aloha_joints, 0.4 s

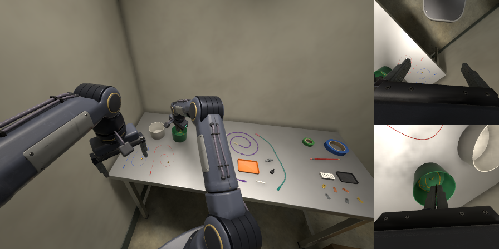R joints 14 54 -10 62 -16 41 65, 646 -415 84, 27 -11 -96, 94 25 24, 3. L joints -52 31 -7 81 -10 83 48, 373 -60 361, 0 0 -100, 0 100 0, 110. Torso joints 529. Camera 41 -50 769, 60 -43 -68, -58 -81 0
[-0.915, 0.533, -0.121, 1.412, -0.181, 1.457, 0.846, 1.00, 0.236, 0.943, -0.183, 1.086, -0.278, 0.720, 1.137, 0.02, 0.529]

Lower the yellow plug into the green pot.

[-0.915, 0.533, -0.121, 1.412, -0.181, 1.457, 0.846, 1.00, 0.237, 0.944, -0.182, 1.085, -0.278, 0.721, 1.136, 0.20, 0.529]
